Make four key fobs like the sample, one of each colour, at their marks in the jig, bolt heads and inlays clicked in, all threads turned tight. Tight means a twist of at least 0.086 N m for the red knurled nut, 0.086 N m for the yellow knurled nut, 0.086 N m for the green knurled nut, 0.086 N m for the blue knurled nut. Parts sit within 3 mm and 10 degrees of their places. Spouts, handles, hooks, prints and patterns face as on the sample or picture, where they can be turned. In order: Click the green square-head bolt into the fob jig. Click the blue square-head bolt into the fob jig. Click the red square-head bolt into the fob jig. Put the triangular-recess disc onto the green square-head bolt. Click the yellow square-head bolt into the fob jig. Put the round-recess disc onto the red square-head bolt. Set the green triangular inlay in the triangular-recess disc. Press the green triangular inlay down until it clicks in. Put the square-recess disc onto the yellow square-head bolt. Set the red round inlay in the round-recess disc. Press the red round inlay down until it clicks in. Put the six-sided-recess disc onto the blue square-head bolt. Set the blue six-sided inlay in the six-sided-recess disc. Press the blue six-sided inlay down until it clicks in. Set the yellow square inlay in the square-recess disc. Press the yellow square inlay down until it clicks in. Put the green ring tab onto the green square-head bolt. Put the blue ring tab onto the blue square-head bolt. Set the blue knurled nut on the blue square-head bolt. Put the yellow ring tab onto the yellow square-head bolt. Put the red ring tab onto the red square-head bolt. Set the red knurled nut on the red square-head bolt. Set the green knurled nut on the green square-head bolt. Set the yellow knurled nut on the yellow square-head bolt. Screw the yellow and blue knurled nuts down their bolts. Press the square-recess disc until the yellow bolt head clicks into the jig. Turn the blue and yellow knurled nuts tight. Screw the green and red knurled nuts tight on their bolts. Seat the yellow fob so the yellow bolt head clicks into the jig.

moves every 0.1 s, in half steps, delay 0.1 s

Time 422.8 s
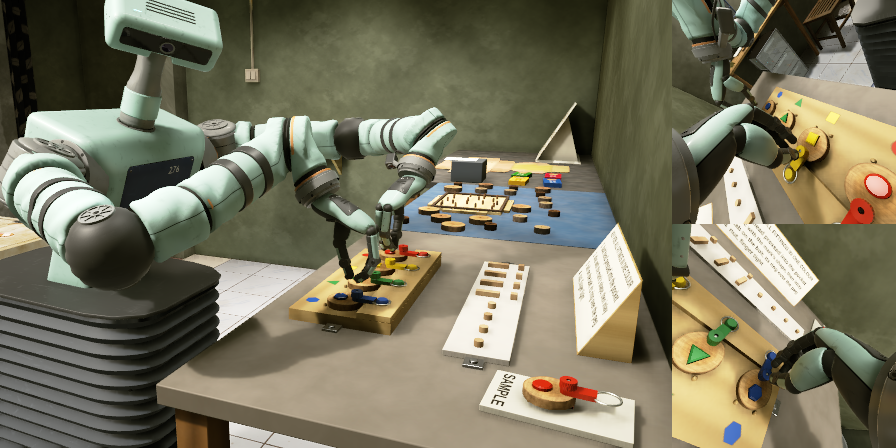C513 R506562441500600500588500452004t512531604i521548605m505548605e436541400 L523562481500600500561500579004t512469605i520452606m505453605e508525563

R496494502 L496494502
hold
hold
hold
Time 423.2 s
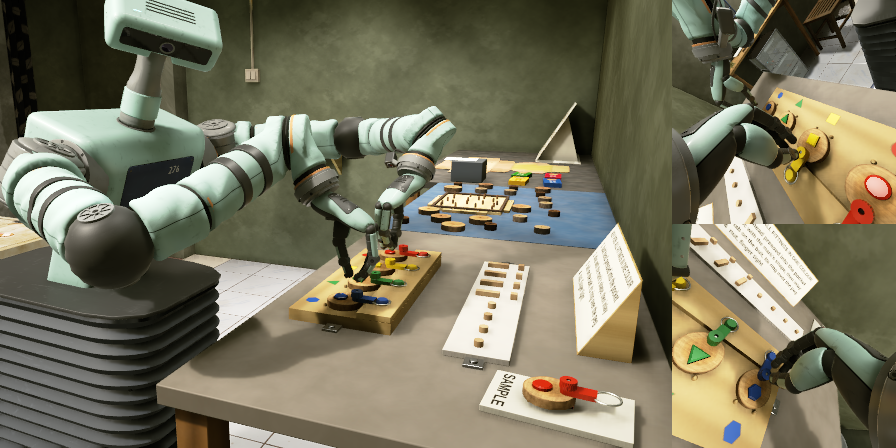C513 R506562441500600500588500452004t512531604i520547605m505548606e436541400 L522561481500600500561500579004t512469605i520452605m505453605e508524563

R499498503500472500500 L496500502500470500500t500495500i500505500m500505500
R499498503500444500500e479550494 L496502502500436500500t500494500
R496498502500426500500 L497502504500414500500t501496500m500501500
R496498500500416500500 L496502502499402498500t501494498i499504499m500503499e491452546
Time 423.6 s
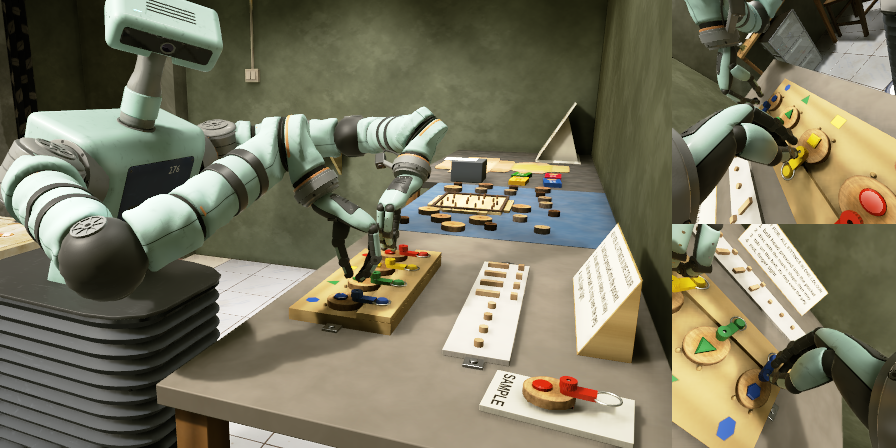C513 R506562442500600500596500471004t512531604i520547605m505548606e434545399 L522562481500600501541499591000t512466605i521455606m505456606e508523569

R497498499500410500500 L494504501499398498500t501490496i498505498m500505497
R499498498500410500500e499536512 L494502501498396501500
R500496500499410498500 L496502500498396501500t500497499i499502499m500502499
R498498501499408498500 L497502499498398501500
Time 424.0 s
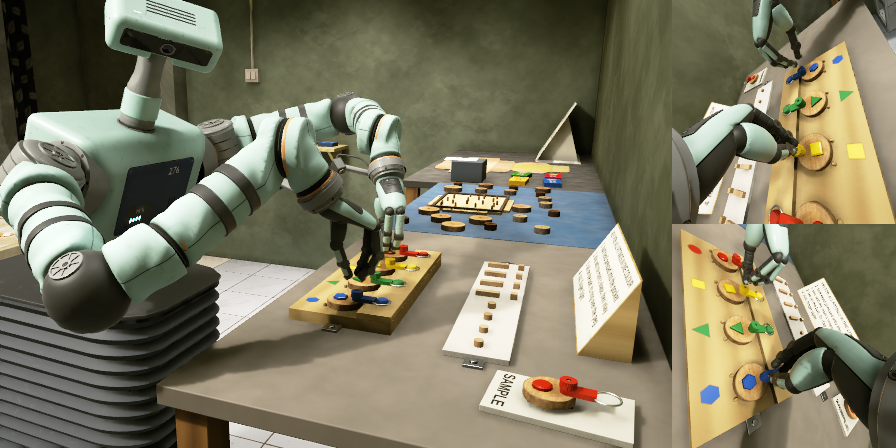C513 R506562441500600500593500536004t512531604i520547605m505548606e430554399 L522563481500600501466499594000t513463604i520458605m506457605e506510576

R498498501500408500500 L499502498499408498500
R498498501500410500500e542488531 L499504498499424498500
R499498503497410499500 L500506500499456498500
R499498503497412499500 L498510501502484499500
